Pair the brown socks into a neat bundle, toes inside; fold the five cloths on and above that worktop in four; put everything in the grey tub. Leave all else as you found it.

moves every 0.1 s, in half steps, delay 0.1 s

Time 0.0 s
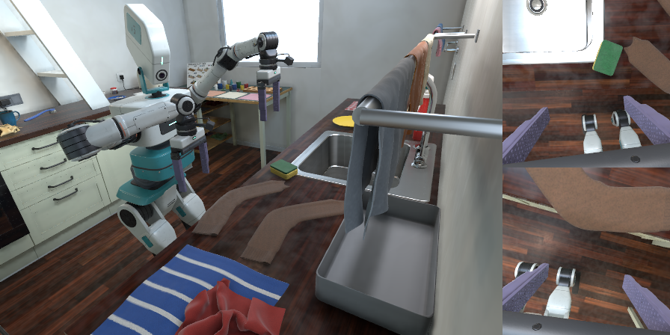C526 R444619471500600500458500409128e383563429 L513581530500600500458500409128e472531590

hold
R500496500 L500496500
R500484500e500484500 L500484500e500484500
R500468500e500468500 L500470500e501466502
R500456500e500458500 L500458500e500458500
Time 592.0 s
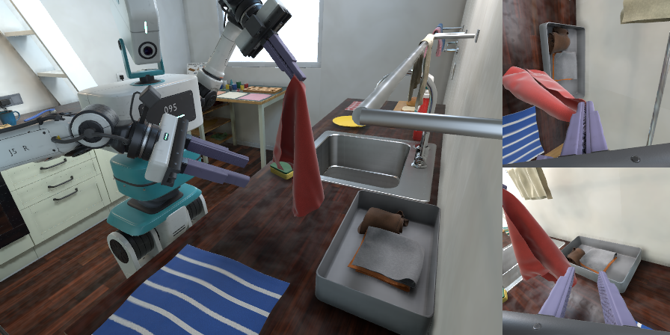C526 R493564375587545520505533406040e362545349 L525529414552571453569433474002e493491520

R498514515480474487500 L498496499509504495500
R498514517480474487500 L497496497509504495500
R500514516480474487500 L499496496507504496500
R500512515480476487500 L499498496507504496500
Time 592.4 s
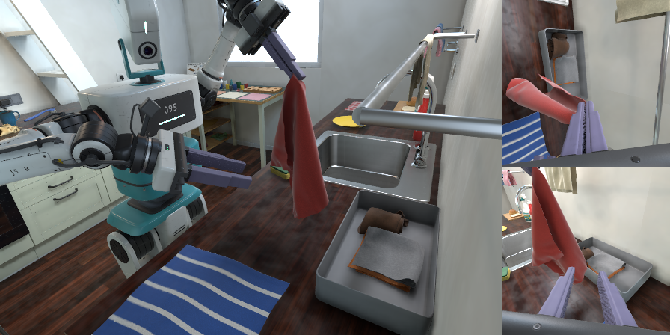C526 R493567378586541531526518405040e361549349 L525529413552573456566433467002e491490517

R500512515482480488500e504504499 L499498496507504496500
R499510513487484491500e504500499 L498500499506502498500
R501506510490488494500 L498500501504502499500
R500504506495492497500
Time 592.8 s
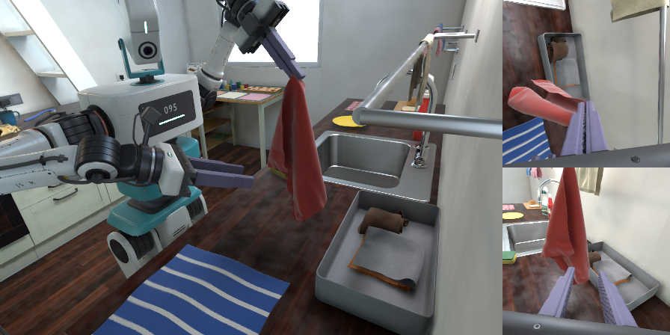C526 R493570381584537539542503409040e362550349 L524528412553574459564433462002e491490515

R501502502 L500500500502500499500
L499500498
hold
hold
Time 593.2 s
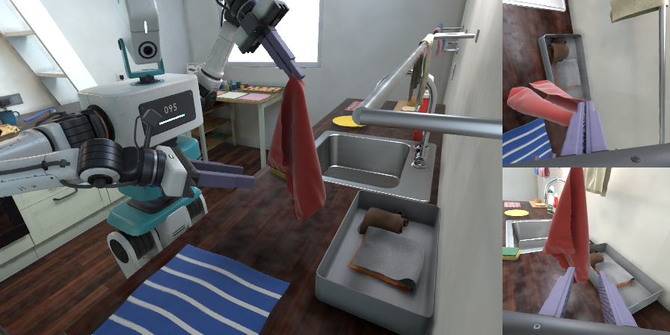C526 R493571382583537542545500411040e362550348 L524528412553574460564433461002e490490514

hold
hold
hold
hold
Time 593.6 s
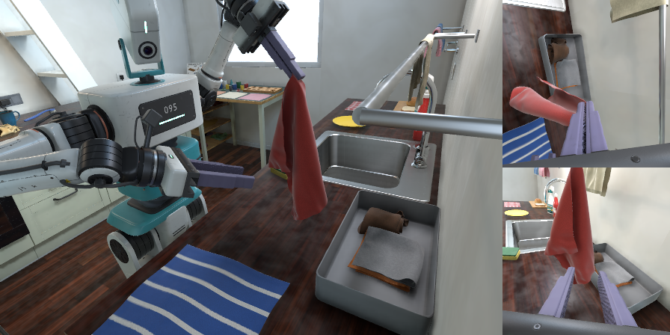C526 R493571382583537542545500411040e362550348 L524528412553574460564433461002e490490514

hold
hold
hold
hold
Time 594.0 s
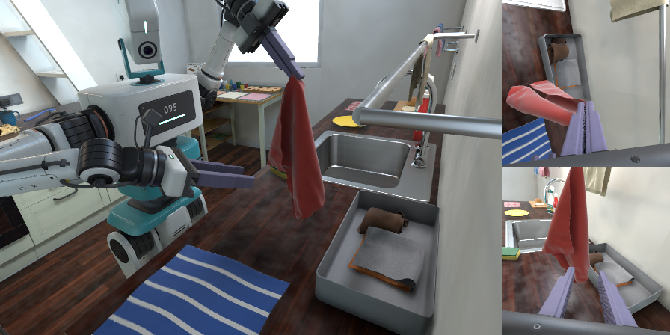C526 R493571382583537542545500411040e362550348 L524528412553574460564433461002e490490514

hold
hold
hold
hold
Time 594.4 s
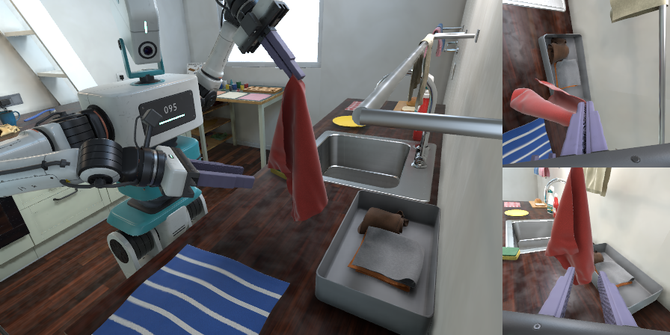C526 R493571382583537542545500411040e362550348 L524528412553574460564433461002e490490514

hold
hold
hold
hold
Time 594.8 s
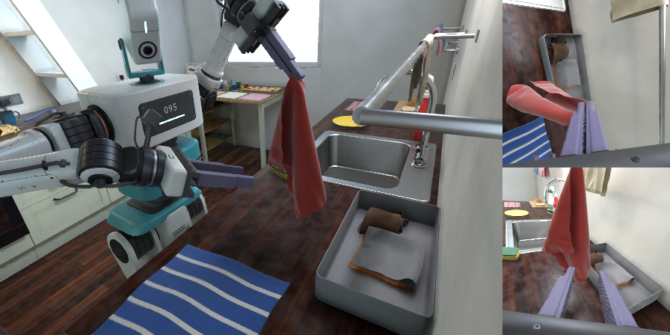C526 R493571382583537542545500411040e362550348 L524528412553574460564433461002e490490514

hold
hold
hold
hold
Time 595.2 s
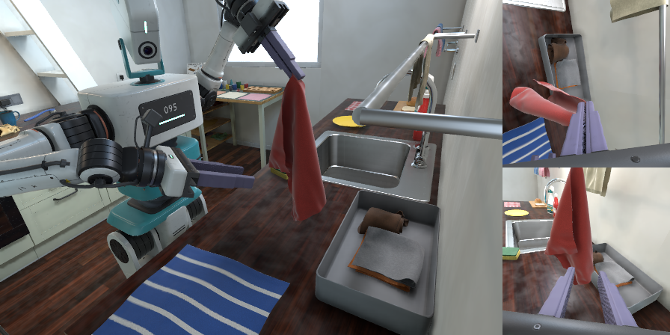C526 R493571382583537542545500411040e362550348 L524528412553574460564433461002e490490514

hold
hold
hold
hold
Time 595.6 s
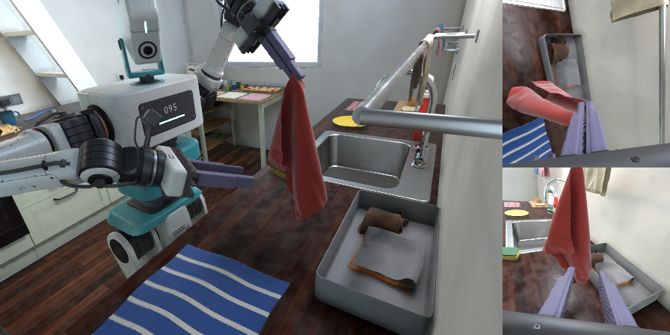C526 R493571382583537542545500411040e362550348 L524528412553574460564433461002e490490514

hold
hold
hold
hold
